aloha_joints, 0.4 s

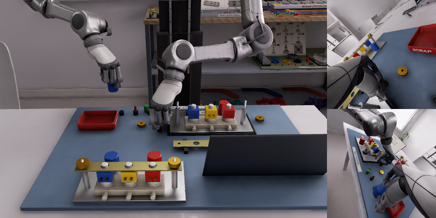R joints 12 69 -52 133 29 -44 31, 443 -253 105, 0 0 -100, 75 67 0, 15, tips 16 30 122, 18 73 124, 7 48 68, -11 47 60. L joints 35 11 -61 87 9 -66 49, 596 -80 33, 0 0 -100, -91 42 0, 6, tips 17 -36 122, 19 -67 123, 7 -48 70, -11 -45 62. Torso joints 781. Base. Camera 1364 -44 518, -88 -3 -48, -2 100 -2
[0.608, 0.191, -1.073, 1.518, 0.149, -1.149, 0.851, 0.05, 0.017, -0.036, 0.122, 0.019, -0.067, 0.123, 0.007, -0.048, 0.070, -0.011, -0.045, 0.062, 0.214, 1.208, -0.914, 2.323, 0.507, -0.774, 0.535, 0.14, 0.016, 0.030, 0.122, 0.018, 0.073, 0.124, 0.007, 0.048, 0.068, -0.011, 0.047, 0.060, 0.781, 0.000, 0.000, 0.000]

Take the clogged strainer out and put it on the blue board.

[0.610, 0.191, -1.071, 1.523, 0.150, -1.155, 0.850, 0.09, 0.017, -0.033, 0.122, 0.019, -0.070, 0.123, 0.007, -0.048, 0.070, -0.011, -0.045, 0.062, 0.214, 1.208, -0.914, 2.323, 0.507, -0.774, 0.535, 0.00, 0.020, 0.057, 0.111, 0.023, 0.045, 0.109, 0.007, 0.048, 0.068, -0.011, 0.047, 0.060, 0.781, 0.000, 0.000, 0.000]
